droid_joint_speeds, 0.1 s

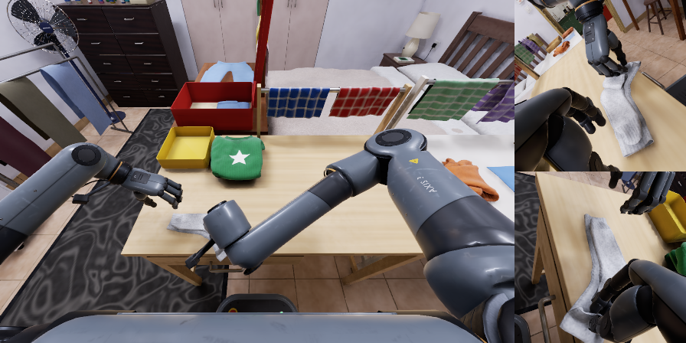R joints 78 29 -98 131 42 -74 88, 303 102 811, -19 -17 -97, 76 60 -26, 3, tips 17 37 123, 24 56 125, 6 57 125, -13 57 121. L joints -5 68 3 121 106 -80 -63, 409 295 855, 0 -6 -100, -1 100 -6, 56, tips 17 -10 124, 27 -82 124, 6 -83 125, -16 -83 121. Torso joints 599. Base. Head 0 50. Camera 127 -1 1350, 64 0 -77, 0 -100 0

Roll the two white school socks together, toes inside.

[-0.18, 0.11, -0.36, 0.18, -1.18, -0.06, 0.40, 0.90, 0.000, -0.016, -0.006, 0.000, 0.022, -0.001, 0.000, 0.029, 0.009, -0.001, 0.021, 0.000, 0.00, 0.00, 0.00, 0.01, 0.00, 0.00, 0.01, 0.42, 0.000, 0.000, 0.000, 0.000, 0.000, 0.000, 0.000, 0.000, 0.000, 0.000, 0.000, 0.000, 0.000, 0.000, 0.000, 0.00, 0.00, 0.00]
